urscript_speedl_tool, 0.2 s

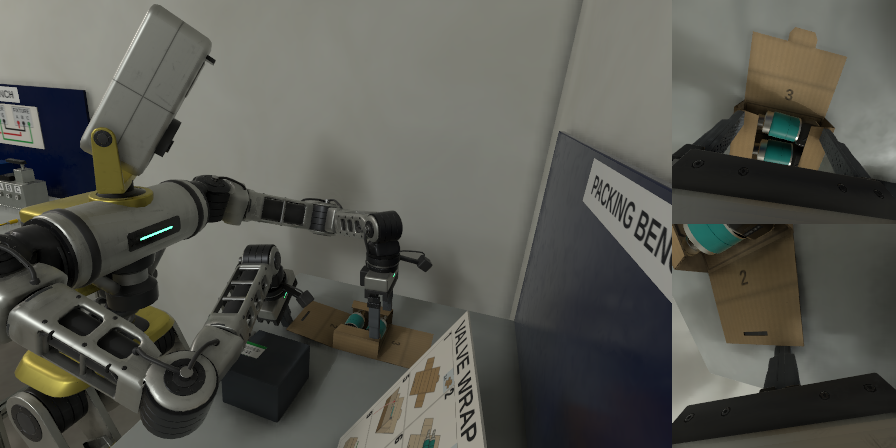R -85 505 763, 19 89 40, -27 44 -86, 0. L 123 467 733, 7 100 -2, -34 0 -94, 105. Base. Camera 1382, 2 33 94, 100 -5 0

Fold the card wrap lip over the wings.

speedl(in_tool([0.016, -0.002, -0.004, 0.01, 0.01, -0.01]), a=5) # right
rq_move(255) # right
speedl(in_tool([0.000, 0.000, 0.000, 0.00, 0.00, 0.00]), a=5) # left
rq_move(11) # left
set_base([0.000, 0.000, 0.00])
